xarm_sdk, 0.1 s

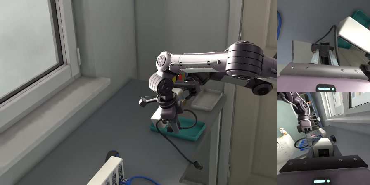R 551 78 958, 39 92 -8, 90 -39 -21, 46. L 507 227 921, -22 -25 -94, 8 -97 24, 29. Camera 287 1431 1690, 26 -85 -45, -96 -27 -4
right.set_servo_cartesian([551.4, 77.7, 957.6, -111.6, -77.2, -1.6])
right.set_gripper_position(352)
left.set_servo_cartesian([507.1, 227.4, 921.4, 165.9, 13.6, 1.1])
left.set_gripper_position(222)

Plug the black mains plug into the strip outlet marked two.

right.set_servo_cartesian([551.5, 89.3, 955.6, -115.0, -84.1, 4.0])
right.set_gripper_position(277)
left.set_servo_cartesian([487.0, 217.5, 925.6, 165.0, 12.4, -8.3])
left.set_gripper_position(0)
